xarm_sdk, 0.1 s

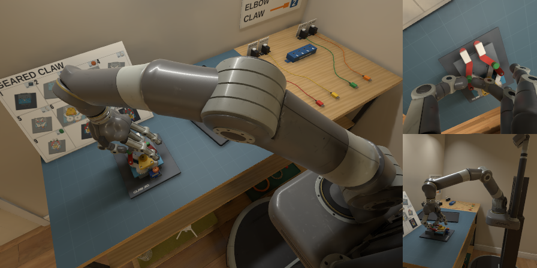R 519 451 873, -5 -10 -99, -49 -86 11, 6, tips 0 -16 159, 30 95 176, 0 12 161, -30 94 176. Base. Camera 53 415 1474, 53 -27 -80, -50 -87 -4
arm.set_servo_cartesian([519.3, 451.5, 872.7, 173.9, -0.5, -29.6])
arm.set_gripper_position(31)
arm.move_thumb(0.0, -16.5, 158.7)
arm.move_index(30.3, 95.1, 175.9)
arm.move_middle(0.0, 12.3, 160.7)
arm.move_ring(-30.3, 94.0, 176.1)
base.move(0.0, 0.0, 0.0)

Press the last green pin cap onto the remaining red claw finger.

arm.set_servo_cartesian([519.4, 451.8, 868.7, 174.0, -0.5, -29.6])
arm.set_gripper_position(0)
arm.move_thumb(0.0, -4.1, 150.6)
arm.move_index(30.3, 95.0, 176.0)
arm.move_middle(0.0, -6.1, 149.4)
arm.move_ring(-30.3, 94.1, 175.9)
base.move(0.0, 0.1, 0.0)
